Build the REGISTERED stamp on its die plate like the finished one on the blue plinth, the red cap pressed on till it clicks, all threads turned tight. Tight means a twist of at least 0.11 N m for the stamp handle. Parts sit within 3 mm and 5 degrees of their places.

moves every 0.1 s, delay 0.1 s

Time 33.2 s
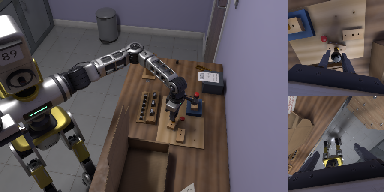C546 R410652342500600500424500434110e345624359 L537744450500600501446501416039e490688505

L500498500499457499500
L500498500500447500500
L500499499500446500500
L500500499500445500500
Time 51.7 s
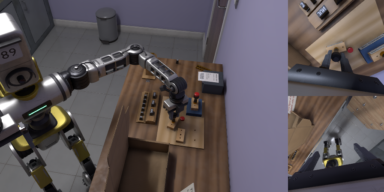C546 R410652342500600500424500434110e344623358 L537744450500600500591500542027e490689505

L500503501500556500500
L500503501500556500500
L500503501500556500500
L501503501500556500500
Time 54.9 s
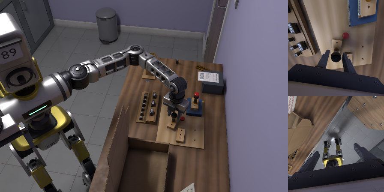C546 R410652342500600500424500434110e344623358 L537744450500600500589500454040e490691505

L500500500500447500500
L500500500500447500500
L500500500500447500500
L500500500501447500500
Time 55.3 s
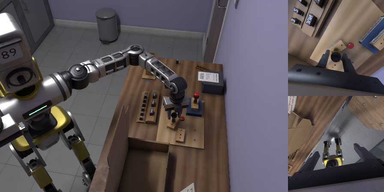C546 R410652342500600500424500434110e344623358 L537744450500600500595500530040e490691505

L500500500501447500500
L500500500500448500500
L500500500500448500500
L500500500500447500500
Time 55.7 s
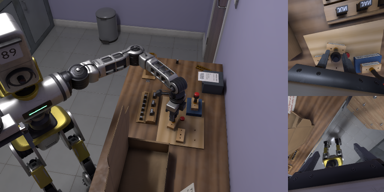C546 R410652342500600500424500434110e344623358 L537744450500600500546500589040e490691505

L500500500500447500500
L500500500500447500500
L500500500500447500500
L500500500500447500500
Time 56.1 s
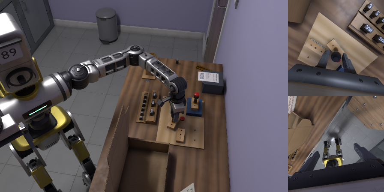C546 R410652342500600500424500434110e344623358 L537744450500600500470500595040e490691505

L500500500500447500500
Re500500500 L500500500500447500500e500496500
L500500500500447500500
L500499500500447500500
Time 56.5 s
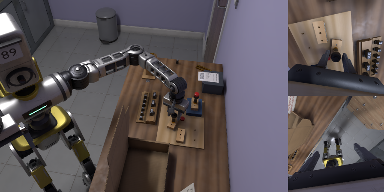C546 R410652342500600500424500434110e344623358 L537744450500600500411500546040e490690505

L499501501501451500500
L500500500500469500500
hold
hold
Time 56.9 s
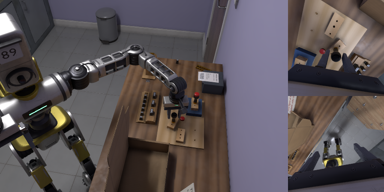C546 R410652342500600500424500434110e344623358 L537744450500600500400500491040e490690505

L500501500500500500460
hold
hold
hold
hold
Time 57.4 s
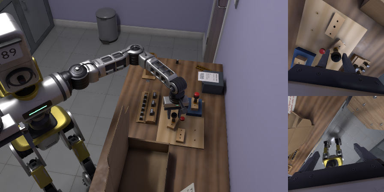C546 R410652342500600500424500434110e344623358 L537744450500600500400500491040e490690505

hold
hold
hold
L500500500500504500500
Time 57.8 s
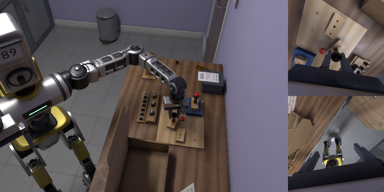C546 R410652342500600500424500434110e344623358 L537744450500600500400500491028e490690505

L500500500500523500500
L500501500500543500500
L500501500500553500500
L500502500500555500500
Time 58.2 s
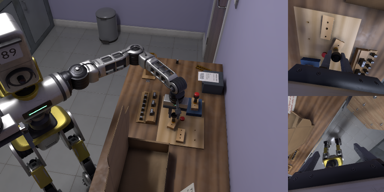C546 R410652342500600500424500434110e344623358 L537744450500600500406500533028e490690505

L500502500500555500500
L500503500500555500500
L500503500500555500500
L500503500500555500500
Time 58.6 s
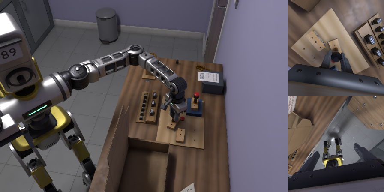C546 R410652342500600500424500434110e344623358 L537744450500600500459500591028e490690505

L500503500500555500500
L500503500500555500500
L500503501500555500500
L500503501500555500500
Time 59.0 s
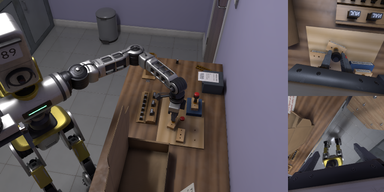C546 R410652342500600500424500434110e344623358 L537745450500600500539500592028e490691505

L500503501500555500500
L500504501500555500500
L500504501500555500500
L500505501500555500500
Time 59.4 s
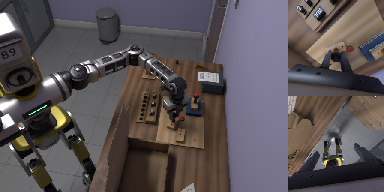C546 R410652342500600500424500434110e344623358 L537745450500600500594500535028e490691505

L500505501500555500500
L500506501500555500500
L500507501500555501500
L501507501501554501500
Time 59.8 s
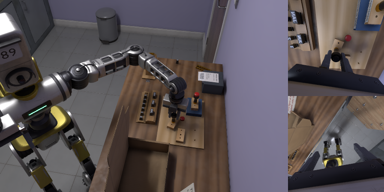C546 R410652342500600500424500434110e344623358 L537745450500600500590499456028e490691505

L500507501500548500500
L500507501500542500500
L501508501500539500500e501498500
L501508501500538500500e500498501
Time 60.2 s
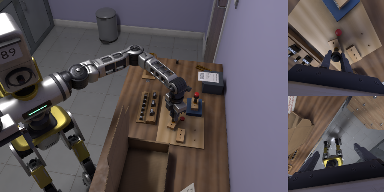C546 R409652342500600500424500434110e344623358 L537745450500600500542500409028e490691505

L501509501500538500500e500499501
L501509500500536500500
L501510500500524500500
hold
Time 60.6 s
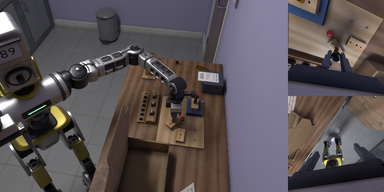C546 R409652342500600500424500434110e344622358 L537745450501600500492500400028e490690505

hold
hold
hold
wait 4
L500505501501500501516
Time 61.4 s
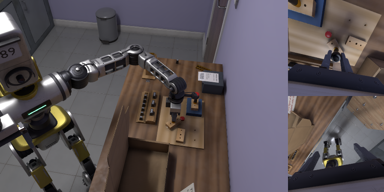C546 R409652342500600500424500434110e344622358 L537745450501600500488500401028e490690505

L500501501
L500498500
L499494499499500500500
L500488500
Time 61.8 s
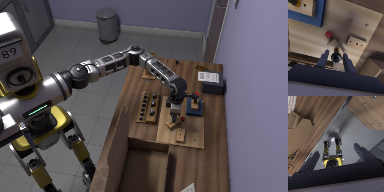C546 R410652342500600500424500434110e344622358 L537745450500600501488501401044e490691505

L501479500
L503469502500497500500
L506465504500494500500
L512474508500487500500
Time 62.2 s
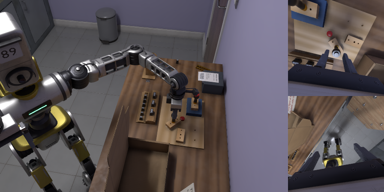C546 R410652342500600500424500434110e344622358 L538736451500600500490500401044e490690504

L518486511500480500500
L522497513500476500500
L522505514501477500500
L517519511501482500500
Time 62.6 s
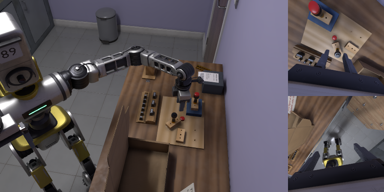C546 R410652342500600500424500434110e344622358 L545729455500600500516500401044e492689502

L512532508500488500500
L506539504500494499500
L502539501500498499500
L500533500
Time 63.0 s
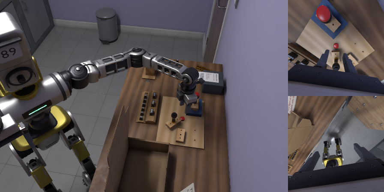C546 R410652342500600500424500434110e344622358 L550740459500600500535500406044e492691501

L500523500
L500512500
hold
hold
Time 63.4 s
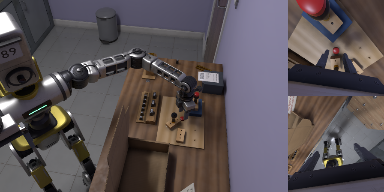C546 R410652342500600500424500434110e344622358 L550751459500600500535500406044e492693501

hold
hold
L500508500
L499517500
L499520500
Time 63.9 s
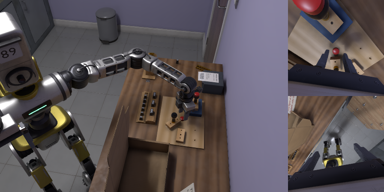C546 R410652342500600500424500434110e344622358 L550753459500600500535500406044e492693501

L500516500
L500509500
L500503499
hold
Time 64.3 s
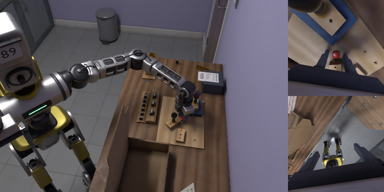C546 R410652342500600500424500434110e344622358 L550759459500600500535500406044e492694501

L500500500500500500460
L500500500500500500460
L500500500500500500474
hold
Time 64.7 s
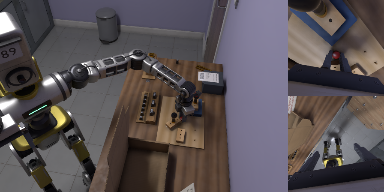C546 R410652342500600500424500434110e344622358 L550759458500600500535500406023e492694501

L500499500
L500490500
L500480500
L500469500
L500463500
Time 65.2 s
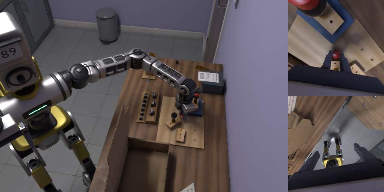C546 R410652342500600500424500434110e344622358 L550753458500600500535500406023e492693501

L499460500
L496461498
L485469491
L475480484
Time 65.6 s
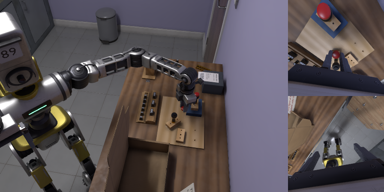C546 R410652342500600500424500434110e344622358 L549736458501600500535500406023e492691502

L472492482
L476500484
L485506490
L494508496
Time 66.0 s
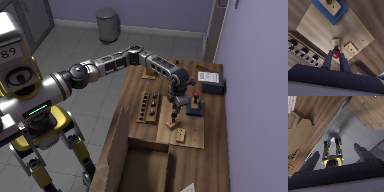C546 R410652342500600500424500434110e344622358 L538733451501600500535500406023e491690504

L499506499
hold
hold
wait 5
L501502500
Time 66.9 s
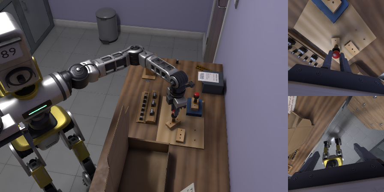C546 R410652342500600500424500434110e344622358 L537735450500600500535500406023e490690504

L501503500
L500505500
L500506500
L500506501
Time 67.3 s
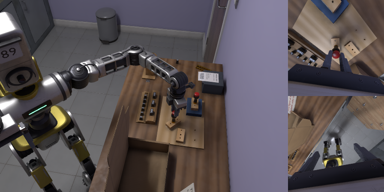C546 R410652342500600500424500434110e344622358 L537737450500600500535500406023e490690504

L500505500
L500505500
L500508500
L500510500
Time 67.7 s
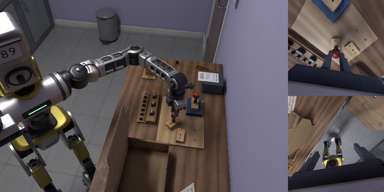C546 R410652342500600500424500434110e344622358 L537738450501600500535500406023e490690504

L500512500
L500514500
hold
L501502500
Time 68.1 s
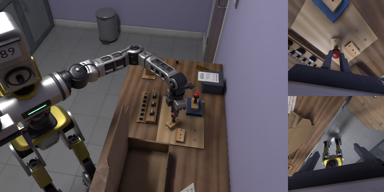C546 R409652342500600500424500434110e344622358 L537738450501600500535499407023e490690505

hold
hold
hold
hold
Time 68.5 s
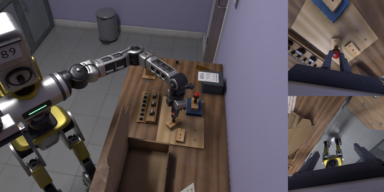C546 R410652342500600500424500434110e344622358 L537738450500600500535500406023e490691504

hold
L500500500
L500499500
L500497500
L500495500
L500494500
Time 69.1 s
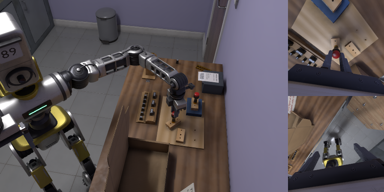C546 R410652342500600500424500434110e344622358 L537738450500600500535500406023e490690504

L500495500
L500497500
hold
hold
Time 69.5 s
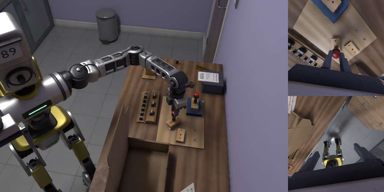C546 R410652342500600500424500434110e344622358 L537736450500600500535500406023e490690504

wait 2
L500502500
L500504500
L500504500
L500504500500500500527
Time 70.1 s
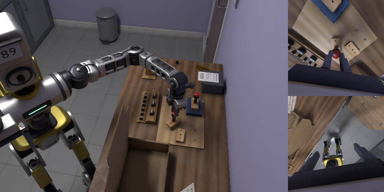C546 R410652342500600500424500434110e344622358 L537737450500600500535500406023e490690504

hold
hold
hold
L500498500
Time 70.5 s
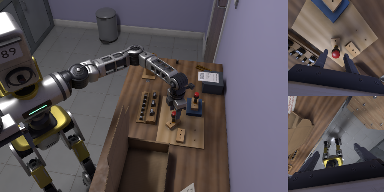C546 R410652342500600500424500434110e344622358 L537738450500600500535500406050e490690504

L500489500
L499478500500500500514
L492468501
L483464502500500500540
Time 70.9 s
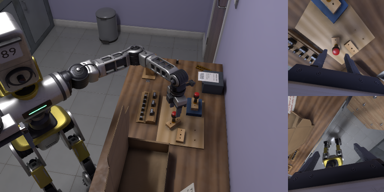C546 R410652342500600500424500434110e344622358 L537731450500600500535500406064e491690504

L471468505500500500532
L463475506500500500516
L468483505
L478489503
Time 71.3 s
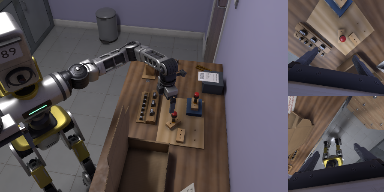C546 R410652342500600500424500434110e344622358 L524719452501600500535500406110e487687508

L489495501
L496499501
hold
hold
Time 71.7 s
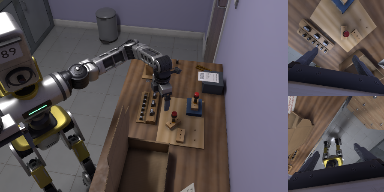C546 R410652342500600500424500434110e344622358 L520717453501600500535500406110e485686511

hold
hold
hold
hold
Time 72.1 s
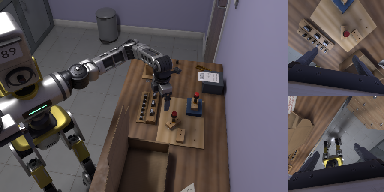C546 R410652342500600500424500434110e344622358 L520717453500600500535500406110e485686511

hold
hold
